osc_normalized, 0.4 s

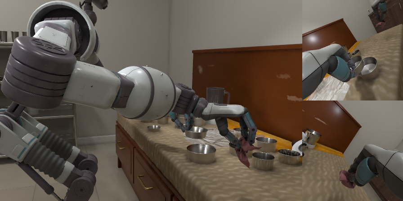R 690 -472 756, 47 -18 -86, 81 -31 50, 0, tips 19 39 152, 29 57 153, 6 58 153. L 619 -32 686, 33 -23 -92, -75 53 -40, 0, tips 22 -49 153, 31 -67 154, 6 -69 155. Base. Camera 278 -1213 1012, 14 98 -16, 99 -14 1

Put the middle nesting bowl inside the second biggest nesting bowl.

[0.000, -0.004, -0.003, 0.000, 0.000, 0.000, 1.00, 0.000, 0.000, 0.000, 0.000, 0.000, 0.000, 0.000, 0.000, 0.000, 0.082, -0.316, 0.045, 0.004, 0.002, -0.131, 1.00, 0.000, 0.000, 0.000, 0.000, 0.000, 0.000, 0.000, 0.000, 0.000, 0.000, 0.000, 0.000]
